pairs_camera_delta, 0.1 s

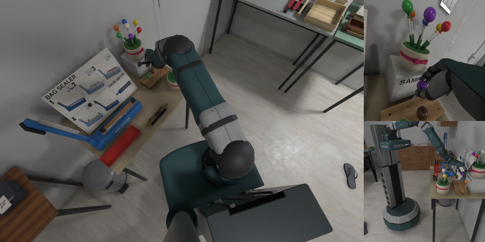R -218 -367 1037, -38 22 90, -8 -98 20, 23, tips 15 28 125, 21 66 127, 4 66 127. Camera 938, 0 -42 -91

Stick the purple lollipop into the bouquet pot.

position x=+11 y=-15 z=-44 rotation rx=+3.0 ry=-1.4 rz=+1.7 grip=-15 thumb thumb_x=+0 thumb_y=+11 thumb_z=-2 index index_x=+0 index_y=-4 index_z=-1 middle middle_x=+0 middle_y=-3 middle_z=-1
